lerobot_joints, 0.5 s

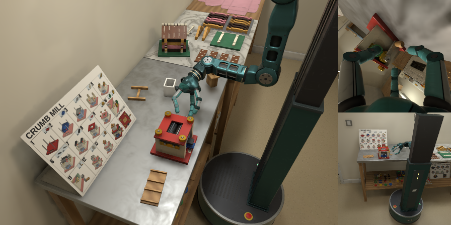R joints 4 -11 101 70 -69 155, 328 193 939, -21 80 -57, -91 -37 -19, 70, tips 0 -44 152, 37 21 152, -38 22 153. Torso joints 798. Base. Camera 89 965 1700, 28 -67 -69, -92 -39 0
{"j1.pos": 4.2, "j2.pos": -10.9, "j3.pos": 100.9, "j4.pos": 70.5, "j5.pos": -68.7, "j6.pos": 154.6, "grip.pos": 47, "thumb_x.pos": 0.0, "thumb_y.pos": -43.9, "thumb_z.pos": 152.4, "index_x.pos": 36.9, "index_y.pos": 21.3, "index_z.pos": 152.3, "middle_x.pos": -37.6, "middle_y.pos": 21.7, "middle_z.pos": 152.9, "t1.pos": 798.3, "forward.pos": 0.0, "left.pos": 0.0, "turn_left.pos": 0.0}

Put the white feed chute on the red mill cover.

{"j1.pos": 2.1, "j2.pos": -2.3, "j3.pos": 102.9, "j4.pos": 61.2, "j5.pos": -81.7, "j6.pos": 149.4, "grip.pos": 51, "thumb_x.pos": 0.0, "thumb_y.pos": -45.9, "thumb_z.pos": 152.3, "index_x.pos": 39.7, "index_y.pos": 22.3, "index_z.pos": 152.2, "middle_x.pos": -39.7, "middle_y.pos": 23.0, "middle_z.pos": 152.7, "t1.pos": 798.3, "forward.pos": 0.0, "left.pos": 0.0, "turn_left.pos": 0.0}
